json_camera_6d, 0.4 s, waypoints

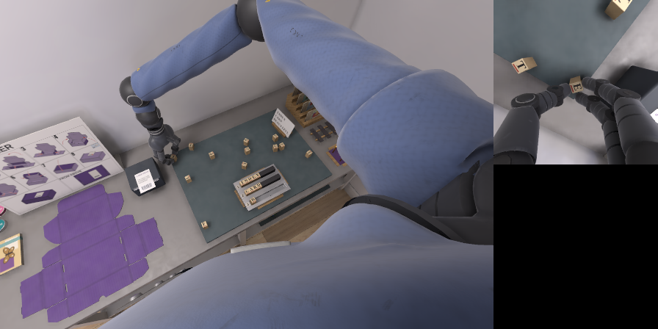R -331 -42 993, 0 48 87, -51 75 -41, 11, tips 0 -19 177, 15 20 178, -15 10 178. Head -19 60. Camera 896, 0 -49 -87
{"arm": {"position": [-0.331, -0.042, 0.993], "rotation": [0.859, 0.446, -0.251, -0.512, 0.753, -0.414], "gripper": 0.011, "thumb": [0.000, -0.019, 0.177], "index": [0.015, 0.020, 0.178], "middle": [-0.015, 0.010, 0.178]}, "head": [-0.331, 1.055]}

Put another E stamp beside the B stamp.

{"arm": {"position": [-0.330, -0.042, 0.993], "rotation": [0.859, 0.446, -0.251, -0.512, 0.753, -0.414], "gripper": 0.000, "thumb": [0.000, -0.012, 0.175], "index": [0.015, 0.014, 0.177], "middle": [-0.015, 0.008, 0.178]}, "head": [-0.331, 1.052]}
